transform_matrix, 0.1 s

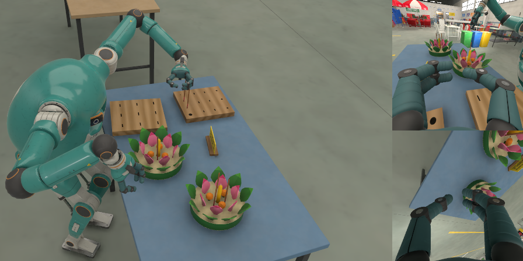R 462 -402 1011, 27 30 -91, 22 90 37, 17, tips 0 -18 146, 12 16 146, -12 17 146. L 447 257 967, 23 -96 -13, -97 -24 2, 16, tips 0 17 130, 12 -16 131, -12 -16 130. Base. Camera 783 -1255 2024, -12 75 -65, 97 22 8
right matrix: -0.936 0.223 0.272 0.462 0.304 0.903 0.304 -0.402 -0.177 0.367 -0.913 1.011; gripper: 0.017; thumb: 0.000 -0.018 0.146; index: 0.012 0.016 0.146; middle: -0.012 0.017 0.146
left matrix: 0.048 -0.972 0.232 0.447 -0.123 -0.236 -0.964 0.257 0.991 0.018 -0.131 0.967; gripper: 0.016; thumb: 0.000 0.017 0.130; index: 0.012 -0.016 0.131; middle: -0.012 -0.016 0.130
base: 0.000 0.000 0.000

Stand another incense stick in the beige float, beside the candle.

right matrix: -0.936 0.224 0.271 0.462 0.303 0.903 0.303 -0.402 -0.177 0.366 -0.914 1.011; thumb: 0.000 -0.017 0.146
left matrix: 0.052 -0.938 0.342 0.448 -0.080 -0.345 -0.935 0.319 0.995 0.021 -0.093 0.969; middle: -0.012 -0.015 0.131
